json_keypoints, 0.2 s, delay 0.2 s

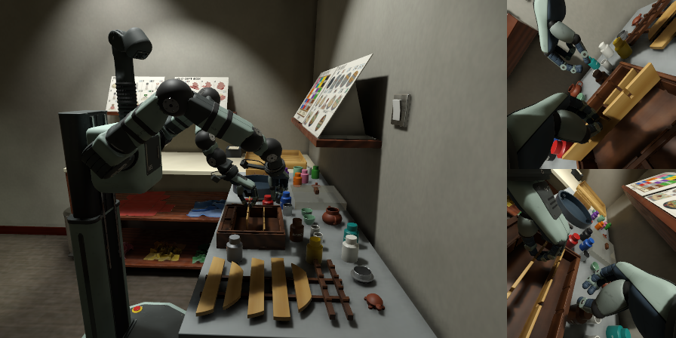R 573 -107 951, -1 1 -100, 41 91 1, 13, tips 13 26 104, 20 52 105, 5 53 105, -9 34 56. L 476 -46 898, 8 -1 -100, -100 -2 -8, 1, tips 14 -37 103, 18 -49 104, 4 -50 105, -8 -34 56. Base. Camera 523 -1041 1282, -3 97 -25, 100 3 1
{"right": {"points": [573.8, -107.9, 1071.2, 565.8, -121.9, 951.1, 579.5, -91.4, 951.3], "thumb": [12.9, 26.3, 104.0], "index": [20.0, 52.1, 105.1], "middle": [5.1, 52.6, 105.3], "ring": [-8.5, 33.7, 55.5]}, "left": {"points": [466.5, -44.6, 1017.4, 465.9, -46.4, 896.9, 486.4, -46.0, 898.6], "thumb": [13.5, -36.6, 102.8], "index": [18.2, -49.3, 103.9], "middle": [4.1, -50.2, 104.8], "ring": [-8.4, -34.0, 55.5]}, "base": [0.0, 0.0, 0.000]}

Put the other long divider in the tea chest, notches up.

{"right": {"points": [573.6, -108.0, 1071.3, 565.6, -121.9, 951.2, 579.2, -91.5, 951.4], "thumb": [12.6, 26.8, 104.0], "index": [19.9, 52.1, 105.1], "middle": [5.2, 52.8, 105.4], "ring": [-8.5, 33.7, 55.4]}, "left": {"points": [466.6, -44.3, 1006.8, 466.2, -46.2, 886.4, 486.2, -45.8, 888.0], "thumb": [15.3, -46.4, 98.6], "index": [17.7, -42.0, 101.5], "middle": [4.1, -46.9, 103.5], "ring": [-7.7, -34.0, 55.6]}}
